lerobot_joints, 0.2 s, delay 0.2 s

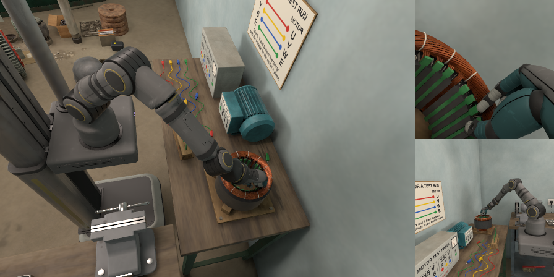R joints 36 36 -6 93 82 24 -97, 542 -307 966, 22 -5 -97, 95 -21 23, 7, tips 13 26 105, 13 54 105, 6 37 62. Torso joints 580. Base. Camera 241 -567 1653, 22 55 -81, 97 -23 11
{"j1.pos": 36.0, "j2.pos": 36.3, "j3.pos": -5.7, "j4.pos": 92.7, "j5.pos": 81.9, "j6.pos": 23.7, "j7.pos": -97.1, "grip.pos": 9, "thumb_x.pos": 12.8, "thumb_y.pos": 25.7, "thumb_z.pos": 104.9, "index_x.pos": 12.7, "index_y.pos": 54.1, "index_z.pos": 104.8, "middle_x.pos": 5.8, "middle_y.pos": 36.7, "middle_z.pos": 61.8, "t1.pos": 579.7, "forward.pos": 0.0, "left.pos": 0.0, "turn_left.pos": 0.0}

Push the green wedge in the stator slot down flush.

{"j1.pos": 34.7, "j2.pos": 36.2, "j3.pos": -7.2, "j4.pos": 92.1, "j5.pos": 78.4, "j6.pos": 24.3, "j7.pos": -93.2, "grip.pos": 7, "thumb_x.pos": 12.9, "thumb_y.pos": 25.5, "thumb_z.pos": 104.9, "index_x.pos": 12.7, "index_y.pos": 51.6, "index_z.pos": 105.3, "middle_x.pos": 5.8, "middle_y.pos": 36.7, "middle_z.pos": 61.9, "t1.pos": 578.7, "forward.pos": 0.3, "left.pos": 0.0, "turn_left.pos": 0.0}
